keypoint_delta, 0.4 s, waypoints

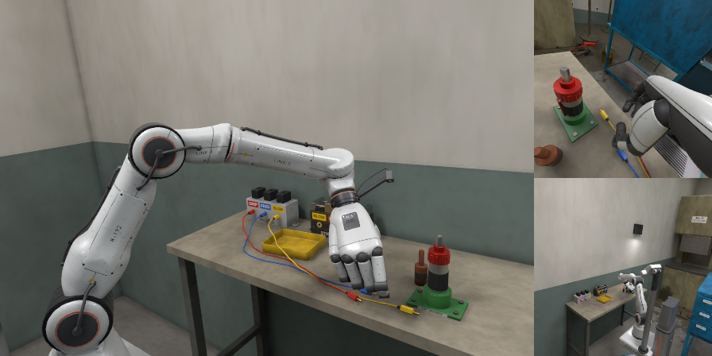R 217 446 713, 29 96 -3, -18 2 -98, 14, tips 24 42 155, 25 92 157, 9 62 105, -14 57 94, -30 56 84. Base. Camera 1355, -2 24 97, 100 8 0

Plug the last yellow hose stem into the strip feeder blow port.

R513513493490504499487502491t500500500i500500500m500500500r500500500l500500500 B500500500
